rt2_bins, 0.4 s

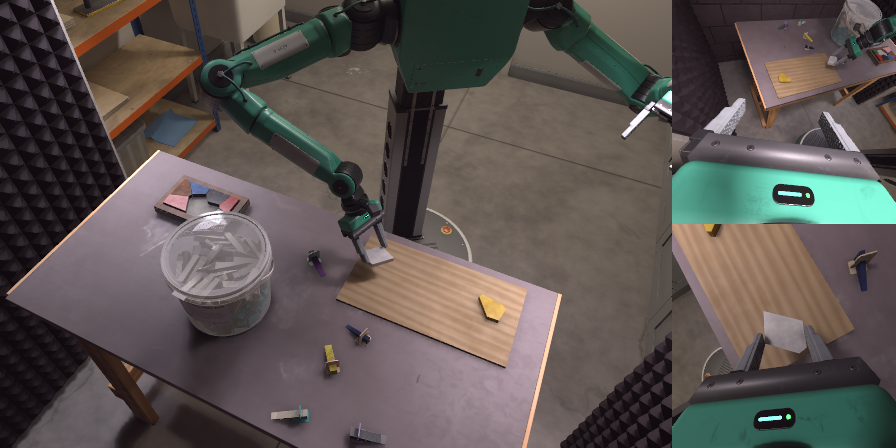R 521 -282 91, 41 30 -86, 58 -81 -1, 60. L 555 316 386, 34 -71 -62, -88 -47 5, 110. Base. Camera 1322 -503 1149, -65 10 -76, 15 99 0

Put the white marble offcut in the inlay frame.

0 94 74 129 128 128 43 125 128 128 128 128 128 128 0 128 128 128
